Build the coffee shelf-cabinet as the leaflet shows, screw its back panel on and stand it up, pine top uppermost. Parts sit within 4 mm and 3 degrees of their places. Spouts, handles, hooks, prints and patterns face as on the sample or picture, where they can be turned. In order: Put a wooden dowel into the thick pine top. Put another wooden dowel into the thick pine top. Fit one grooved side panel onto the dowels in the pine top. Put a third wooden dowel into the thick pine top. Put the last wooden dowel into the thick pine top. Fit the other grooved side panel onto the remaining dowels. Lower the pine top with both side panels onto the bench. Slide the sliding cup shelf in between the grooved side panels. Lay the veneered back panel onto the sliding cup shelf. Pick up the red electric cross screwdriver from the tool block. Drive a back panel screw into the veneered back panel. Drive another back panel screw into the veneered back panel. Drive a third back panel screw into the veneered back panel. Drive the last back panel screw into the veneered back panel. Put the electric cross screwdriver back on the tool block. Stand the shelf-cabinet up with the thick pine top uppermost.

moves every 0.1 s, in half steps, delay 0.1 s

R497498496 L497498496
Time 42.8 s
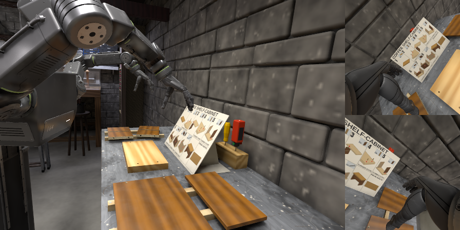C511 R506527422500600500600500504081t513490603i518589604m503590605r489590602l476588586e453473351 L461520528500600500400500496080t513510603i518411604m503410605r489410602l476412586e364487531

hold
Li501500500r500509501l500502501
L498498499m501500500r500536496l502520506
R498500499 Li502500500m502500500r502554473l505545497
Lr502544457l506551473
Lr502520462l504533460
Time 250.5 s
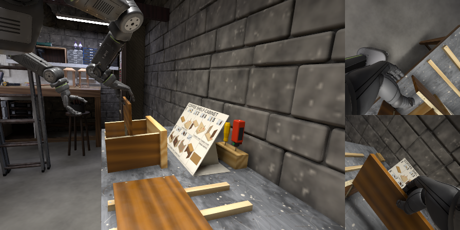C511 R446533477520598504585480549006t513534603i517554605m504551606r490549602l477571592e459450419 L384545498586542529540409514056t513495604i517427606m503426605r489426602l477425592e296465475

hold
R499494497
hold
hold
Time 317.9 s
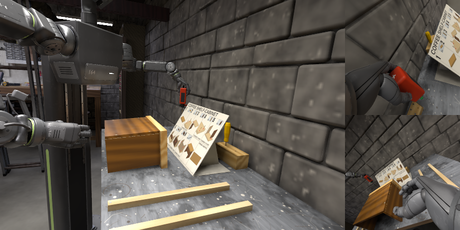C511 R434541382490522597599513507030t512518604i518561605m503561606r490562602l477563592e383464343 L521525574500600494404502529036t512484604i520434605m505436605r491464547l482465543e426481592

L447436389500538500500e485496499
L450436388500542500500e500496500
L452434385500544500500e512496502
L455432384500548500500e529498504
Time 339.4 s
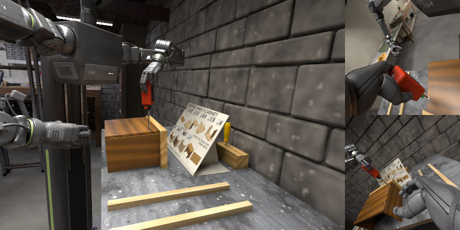C511 R433541382491522597599513507030t512518604i518561605m503561606r490562602l477563592e383464343 L477514448501600504548496588036t516484604i520433605m505436605r491464547l482465542e507472538

Lt496467488m500515496
hold
Lt491467488m500513497
L500514504
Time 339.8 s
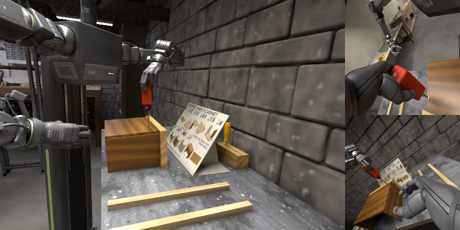C511 R433541382491522597599513507030t512518604i518561605m503561606r490562602l477563592e383464343 L477514449501600504548496588036t522484604i519433605m505438604r491464547l482465542e507472539

Lt489467488
hold
Lt496467488m500515495
L501514503
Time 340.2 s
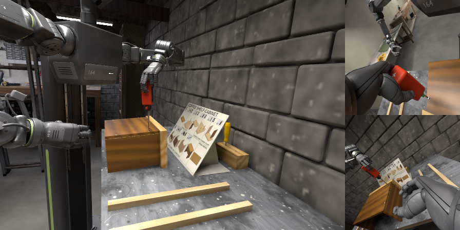C511 R433541382491522597599513507030t512518604i518561605m503561606r490562602l477563592e383464343 L477514449501600504547496588036t519484604i519433605m505438604r491464547l482465542e507472539

hold
hold
L500514504
hold
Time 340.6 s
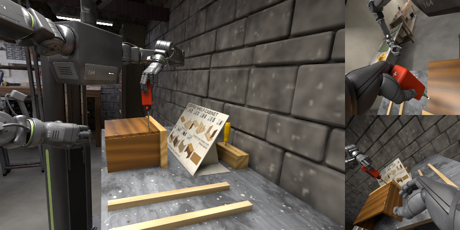C511 R433541382491522597599513507030t512518604i518561605m503561606r490562602l477563592e383464343 L477515448501600504547496588035t524484604i518433605m505439604r491464547l482465542e507472539

hold
Lt491467488m500513496
L500514504
Lt490467488
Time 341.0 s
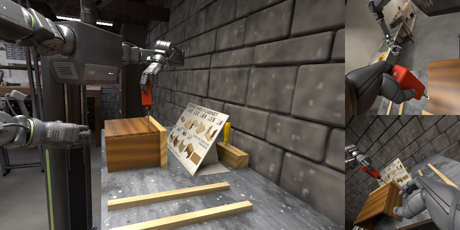C511 R433541382491522597599513507030t512518604i518561605m503561606r490562602l477563592e383464343 L477515449501600503547496588035t525484604i518433605m505439604r491464547l482465542e507472539

hold
hold
L500514504t489467488
hold
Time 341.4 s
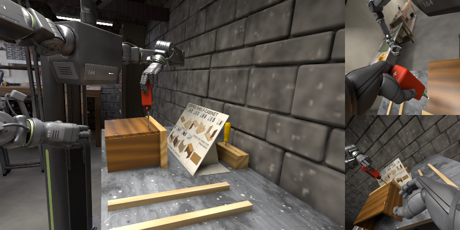C511 R433541382491522597599513507030t512518604i518561605m503561606r490562602l477563592e383464343 L477515449501600503547496588035t524484604i518433605m505439604r491464547l482465542e507472539

hold
hold
L500514504t488467488
hold
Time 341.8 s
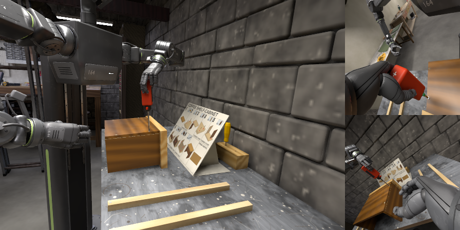C511 R433541382491522597599513507030t512518604i518561605m503561606r490562602l477563592e383464343 L477515449501600504547496588035t524484604i518433605m505439604r491464547l482465542e507472539

hold
L502516505t494467489
hold
hold
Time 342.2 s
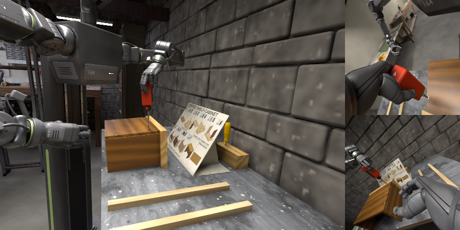C511 R433541382491522597599513507030t512518604i518561605m503561606r490562602l477563592e383464343 L477515449501600503547496588035t524484604i518433605m505439604r491464547l482465542e507472539

hold
hold
L500516504
hold
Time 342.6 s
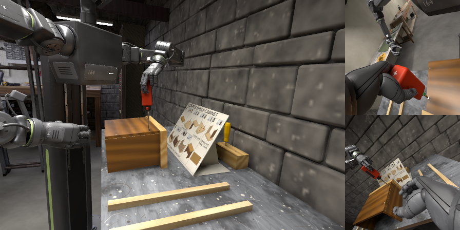C511 R433541382491522597599513507030t512518604i518561605m503561606r490562602l477563592e383464343 L477515449501600503547497588034t526483604i518432605m505439604r491464547l482465542e507472539

hold
hold
hold
hold
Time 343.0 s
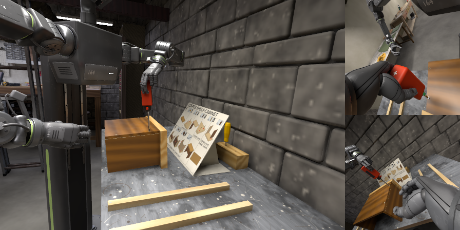C511 R433541382491522597599513507030t512518604i518561605m503561606r490562602l477563592e383464343 L477515449501600503547497588034t527483604i518432605m505440604r491464547l482465542e507472539

L500516504
hold
hold
L502516505
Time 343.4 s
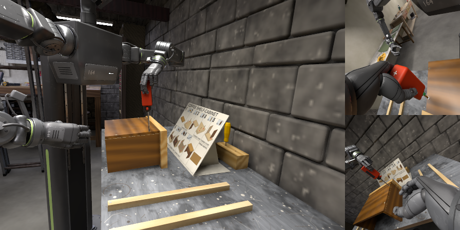C511 R433541382491522597599513507030t512518604i518561605m503561606r490562602l477563592e383464343 L477515448501600503547497588034t527483604i518433605m505440604r491464547l482465542e507473539

hold
hold
hold
L500516504
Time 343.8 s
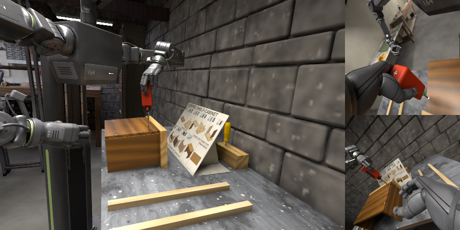C511 R433541382491522597599513507030t512518604i518561605m503561606r490562602l477563592e383464343 L477516449501600503547497588034t528483603i518432605m505440604r491464547l482465542e507473539

hold
L500516504
hold
L502516505
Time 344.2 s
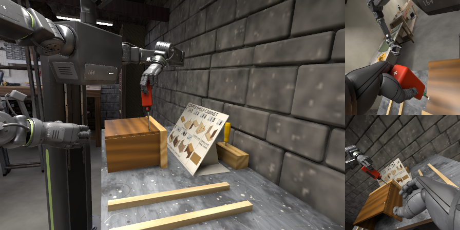C511 R433541382491522597599513507030t512518604i518561605m503561606r490562602l477563592e383464343 L477516448501600503547497588034t528483603i518433605m505440604r491464547l482465542e507473539

hold
hold
hold
hold
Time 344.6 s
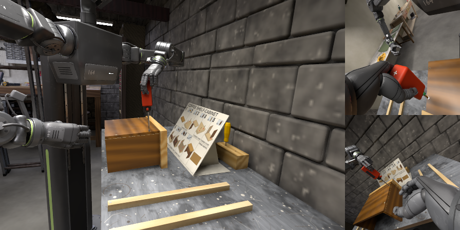C511 R433541382491522597599513507030t512518604i518561605m503561606r490562602l477563592e383464343 L477516448501600503547497588034t528483603i518433605m505440603r491464547l482465542e507473539

hold
hold
hold
hold
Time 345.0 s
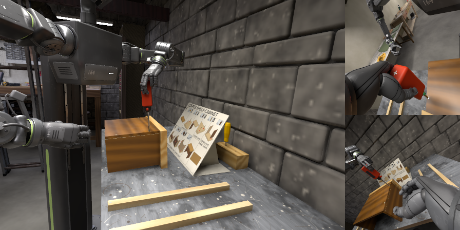C511 R433541382491522597599513507030t512518604i518561605m503561606r490562602l477563592e383464343 L477516448501600503547497588034t528483603i518433605m505440603r491464547l482465542e507473539

hold
hold
hold
hold
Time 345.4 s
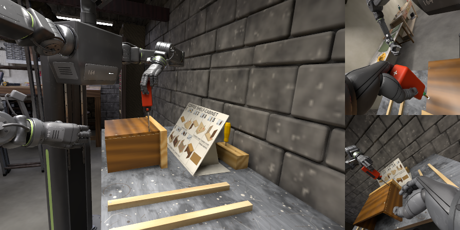C511 R433541382491522597599513507030t512518604i518561605m503561606r490562602l477563592e383464343 L477516448501600503547497588034t528483603i518433605m505440603r491464547l482465542e507473539

hold
hold
hold
hold
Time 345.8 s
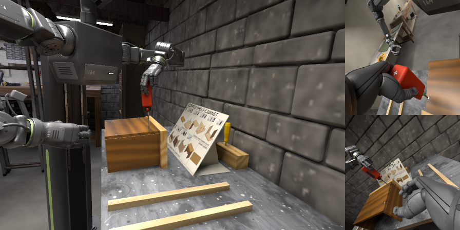C511 R433541382491522597599513507030t512518604i518561605m503561606r490562602l477563592e383464343 L477516449501600503547497588034t528483603i518432605m505440603r491464547l482465542e507473539

hold
hold
hold
hold
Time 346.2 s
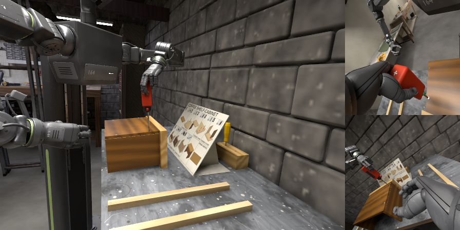C511 R433541382491522597599513507030t512518604i518561605m503561606r490562602l477563592e383464343 L477516449501600503547497588034t528483603i518432605m505440603r491464547l482465542e507473539

hold
hold
hold
hold
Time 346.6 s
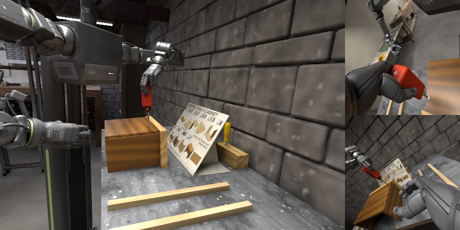C511 R433541382491522597599513507030t512518604i518561605m503561606r490562602l477563592e383464343 L477516449501600503547497588034t528483603i518432605m505440603r491464547l482465542e507473539

hold
hold
hold
hold
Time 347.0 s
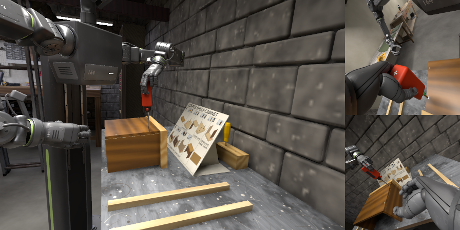C511 R433541382491522597599513507030t512518604i518561605m503561606r490562602l477563592e383464343 L477516449501600503547497588034t528483603i518433605m505440604r491464547l482465542e507473539

L500516504
hold
hold
L502518505
hold
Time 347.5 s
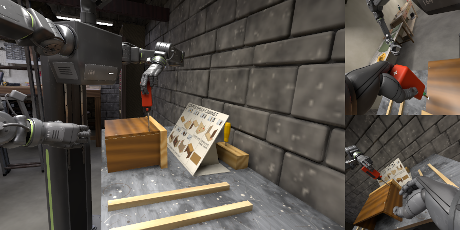C511 R433541382491522597599513507030t512518604i518561605m503561606r490562602l477563592e383464343 L477516448501600503547497588034t528483603i518433605m505440603r491464547l482465542e507473539

hold
hold
hold
hold
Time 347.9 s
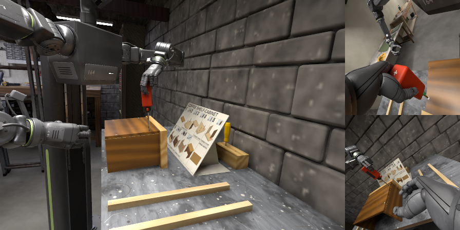C511 R433541382491522597599513507030t512518604i518561605m503561606r490562602l477563592e383464343 L477516449501600503547497588034t529483603i517433605m505440603r491464547l482465542e507473539

hold
hold
hold
hold
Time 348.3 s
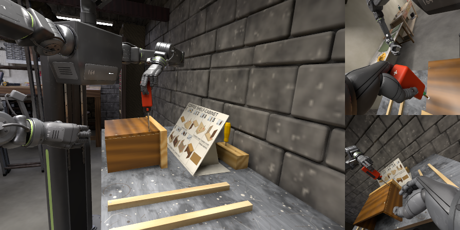C511 R433541382491522597599513507030t512518604i518561605m503561606r490562602l477563592e383464343 L477516449501600503547497588034t529483603i517433605m505440603r491464547l482465542e507473539

hold
hold
L500518504
hold
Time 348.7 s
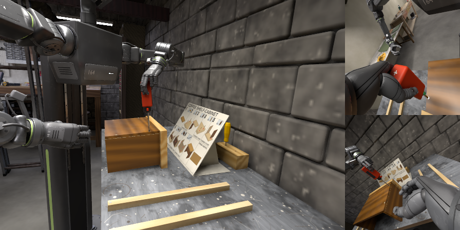C511 R433541382491522597599513507030t512518604i518561605m503561606r490562602l477563592e383464343 L477516449501600503547497588034t529483603i517433605m504440603r491464547l482465542e507473539

hold
L502518505
hold
hold
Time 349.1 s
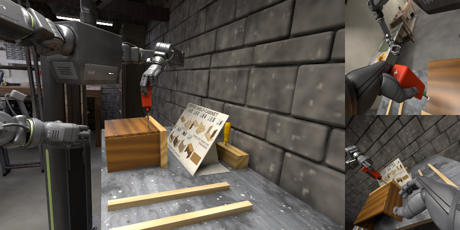C511 R433541382491522597599513507030t512518604i518561605m503561606r490562602l477563592e383464343 L477516448501600503547497588033t530483603i517433605m504440603r491464547l482465542e507473539

L502520505
hold
hold
hold
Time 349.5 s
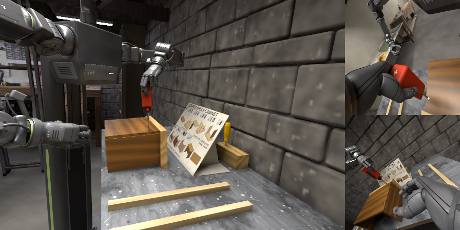C511 R433541382491522597599513507030t512518604i518561605m503561606r490562602l477563592e383464343 L477517448501600503547497588033t530483603i517433604m504441603r491464547l482465542e507473539

hold
hold
hold
hold
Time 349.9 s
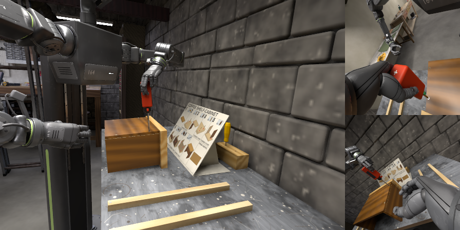C511 R433541382491522597599513507030t512518604i518561605m503561606r490562602l477563592e383464343 L477517448501600503547497588033t530483603i517433604m504441603r491464547l482465542e507473539

Lt488468490
hold
L502518505
L502520505
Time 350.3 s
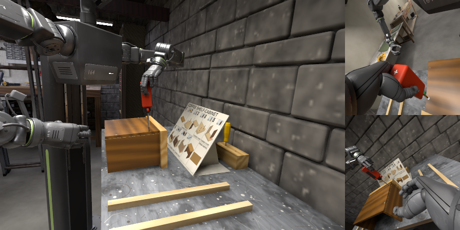C511 R433541382491522597599513507030t512518604i518561605m503561606r490562602l477563592e383464343 L477517448501600503547497588032t532482603i517433604m504441603r491464547l482465542e507473539

hold
hold
L502520505
hold
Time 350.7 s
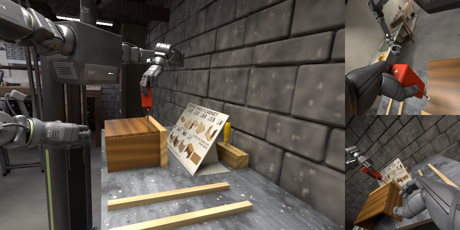C511 R433541382491522597599513507030t512518604i518561605m503561606r490562602l477563592e383464343 L477517448501600503547497588032t534482602i517433604m504441603r491464547l482465542e507474539

L502522505
hold
hold
hold
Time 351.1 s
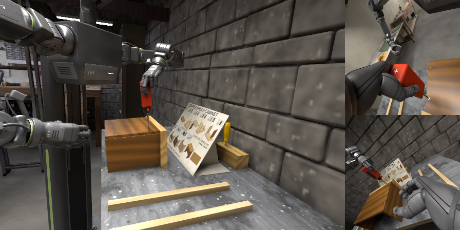C511 R433541382491522597599513507030t512518604i518561605m503561606r490562602l477563592e383464343 L477517448501600503546497588031t535481602i516433604m504442603r491464547l482465542e507474539

hold
hold
L502522505
hold
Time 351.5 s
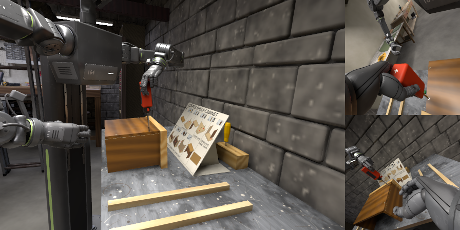C511 R433541382491522597599513507030t512518604i518561605m503561606r490562602l477563592e383464343 L477517448501600503546497589031t536481602i516433604m504442603r491464547l482465542e507474539

hold
hold
L502510505
L500496504e501486489
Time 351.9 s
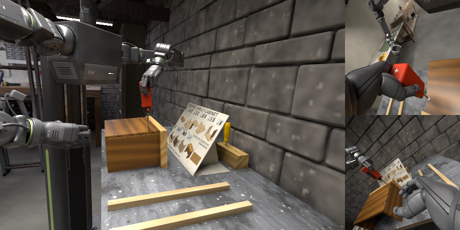C511 R433541382491522597599513507030t512518604i518561605m503561606r490562602l477563592e383464343 L477517448501600503546497589031t536481602i516433604m504442603r491464547l482465542e507474539

L499482502e503484490
L497470501e502478488
L502462510501500498500t492469488m500513495
L514460525500492500500t499468487i499518497m500516494
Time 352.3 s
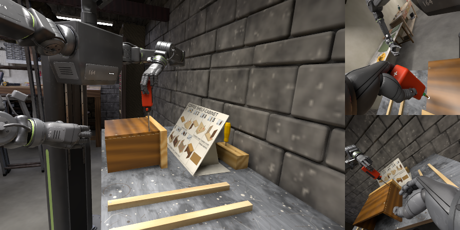C511 R434541382490522597599513507030t512518604i518561605m503561606r490562602l477563592e383464343 L478515448501600504548496588035t524483605i519432605m505438605r491464547l482465542e507472538

L540470553498482499500
L567486580497472501500t502468487
L582500602497462501500
L583506613497458501500t501468487i499518497
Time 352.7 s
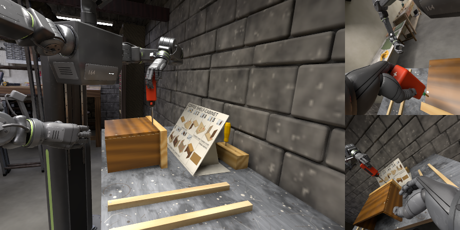C511 R433541382491522597599513507030t512518604i518561605m503561606r490562602l477563592e383464343 L483510455501600503540497592035t526482604i518432605m505438605r491464547l482465542e503470548

L573508619497454501500
L564510624497452501500t499469488
L553516627497450501500
L544518631497448501500
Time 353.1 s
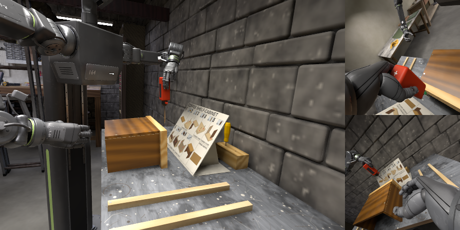C511 R434541382491522597599513507030t512518604i518561605m503561606r490562602l477563592e383464343 L497511475499600501514499599033t531482603i517433605m505440604r491464547l482465542e488472570

L533522635497448501500
L525522637497446501500
L515526639497446501500t497469489m499512495e356498560
L508528640499446502500e359500546
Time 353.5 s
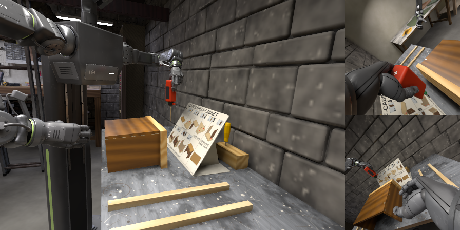C511 R434541382491522597599513507030t512518604i518561605m503561606r490562602l477563592e383464343 L504515498499600498484502599032t532482603i517433605m505441604r491464547l482465542e465472586

L503530637499448502500e362502531
L503530637497448501500e368498519
L501532636497448501500e378496508
L502534639497450501500e394498501
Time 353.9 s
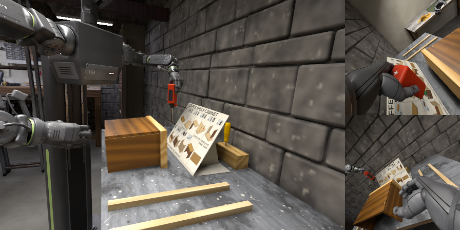C511 R434541382491522597599513507030t512518604i518561605m503561606r490562602l477563592e383464343 L505520521499600496453503588031t533481603i517433605m504442604r491464547l482465542e440472592

L503534637497450501500e408500495
L507534637497452501500e429502492
L513534635497452501500e449504494
L520534635499454502500e467508494
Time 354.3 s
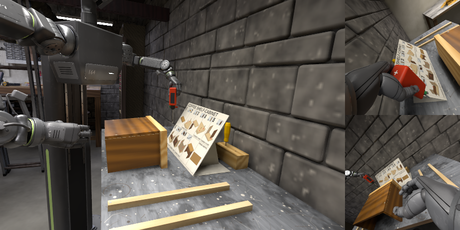C511 R434541382491522597599513507030t512518604i518561605m503561606r490562602l477563592e383464343 L506527545500600493429505570031t533481603i517433605m504442604r491464547l482465542e423472592

L527534634499454502500
L532532632499456502500
L541532630497458501500
L548530624497458501500
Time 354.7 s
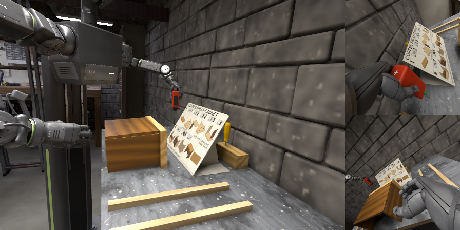C511 R434541382491522597599513507030t512518604i518561605m503561606r490562602l477563592e383464343 L510533568501600491413505549031t533481603i517433605m503442604r491464547l482465542e419474591

L558530623497460501500
L564528619500462500500
L568526612500464500500
L566522602500468500500
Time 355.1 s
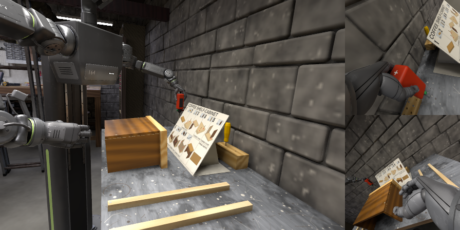C511 R434541382491522597599513507030t512518604i518561605m503561606r490562602l477563592e383464343 L519539590502599489404505526031t533481603i517433605m503442604r491464547l482465542e426477592

L557516582500474500500
L544510559500482500500
L525502534501488498500
hold
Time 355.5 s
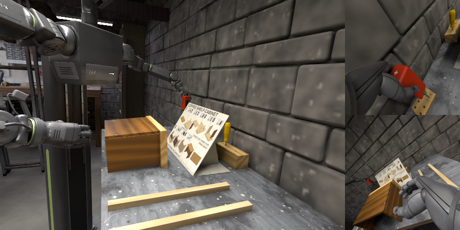C511 R434541382491522597599513507030t512518604i518561605m503561606r490562602l477563592e383464343 L529543605503599489401504510031t533481603i517433605m503442604r491464547l482465542e438479592

Lt496470489i500517497
hold
L499496497
L499498497
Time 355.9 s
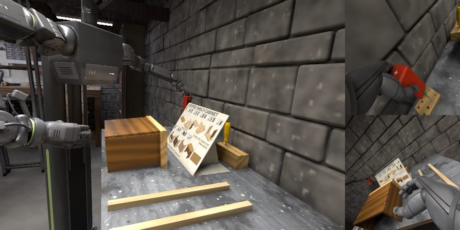C511 R434541382491522597599513507030t512518604i518561605m503561606r490562602l477563592e383464343 L531543607504599489400505507031t533481603i516433605m503442604r491464547l482465542e440479592

L499506497502500501500
L499516497504500502500
L499522497506502501500
L499522497506502501500
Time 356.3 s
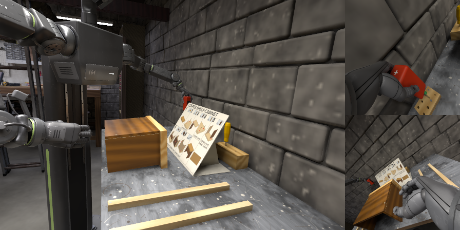C511 R434541382491522597599513507030t512518604i518561605m503561606r490562602l477563592e383464343 L531545607503599490400504507031t534481603i516433605m503442604r491464547l482465542e440479592

L497514496
L496506498
hold
hold
